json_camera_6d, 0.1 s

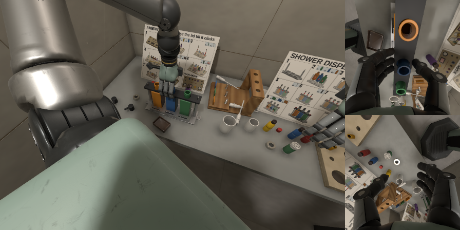R 440 46 396, 0 58 82, -84 44 -31, 66, tips 0 -43 145, 23 41 147, 0 41 147, -23 41 147. L -11 -114 630, 0 56 83, 35 -77 53, 38, tips 0 31 144, 23 -25 146, 0 -25 146, -23 -25 146. Base. Head 45 55. Camera 601, 0 -57 -82
{"right": {"position": [0.440, 0.046, 0.396], "rotation": [0.536, 0.691, -0.486, -0.844, 0.436, -0.311], "gripper": 0.066, "thumb": [0.000, -0.043, 0.145], "index": [0.023, 0.041, 0.147], "middle": [0.000, 0.041, 0.147], "ring": [-0.023, 0.041, 0.147]}, "left": {"position": [-0.011, -0.114, 0.630], "rotation": [-0.936, -0.287, 0.202, 0.351, -0.774, 0.527], "gripper": 0.038, "thumb": [0.000, 0.031, 0.144], "index": [0.023, -0.025, 0.146], "middle": [0.000, -0.025, 0.146], "ring": [-0.023, -0.025, 0.146]}, "base": [0.000, 0.000, 0.000], "head": [0.792, 0.959]}

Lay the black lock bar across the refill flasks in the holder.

{"right": {"position": [0.440, 0.046, 0.396], "rotation": [0.536, 0.690, -0.486, -0.844, 0.436, -0.311], "gripper": 0.067, "thumb": [0.000, -0.044, 0.145], "index": [0.023, 0.041, 0.147], "middle": [0.000, 0.041, 0.147], "ring": [-0.023, 0.041, 0.147]}, "left": {"position": [-0.011, -0.114, 0.631], "rotation": [-0.936, -0.286, 0.203, 0.351, -0.774, 0.527], "gripper": 0.032, "thumb": [0.000, 0.032, 0.144], "index": [0.023, -0.024, 0.146], "middle": [0.000, -0.024, 0.146], "ring": [-0.023, -0.024, 0.146]}, "base": [0.000, 0.000, 0.000], "head": [0.791, 0.960]}
